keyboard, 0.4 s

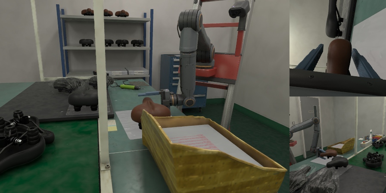R -18 348 1109, -100 8 -5, 8 100 1, 84. Camera 423, 0 27 96, 100 -1 0

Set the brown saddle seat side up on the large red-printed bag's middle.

> d11 r2 w1
